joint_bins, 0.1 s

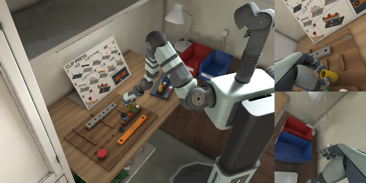R joints 171 67 44 117 79 -12 -45, 428 -349 317, 0 0 -100, 100 0 0, 81, tips 13 -10 103, 18 89 104, 3 90 105, -11 90 102. L joints 139 21 -9 131 37 19 52, 369 425 71, 0 -1 -100, -34 -94 0, 14, tips 13 -24 104, 20 -52 105, 5 -50 105, -9 -35 48. Torso joints 755. Base. Camera -575 668 1091, 69 -21 -69, -30 -95 0

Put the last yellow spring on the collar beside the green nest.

128 128 128 128 128 128 128 255 128 128 128 128 128 128 128 128 128 128 128 128 136 122 131 130 130 120 128 0 128 127 128 128 128 128 128 129 128 128 127 128 128 128 128 128
